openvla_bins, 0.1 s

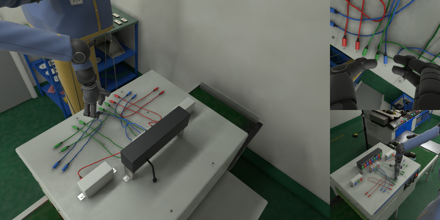R -330 -7 1097, -5 55 84, -23 81 -54, 36, tips 0 -30 159, 15 29 160, -15 29 160. Base. Camera 887, 9 -66 -74

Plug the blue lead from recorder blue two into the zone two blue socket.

128 128 128 128 128 128 61 128 128 128 128 128 128 128 128 128 128 128 128
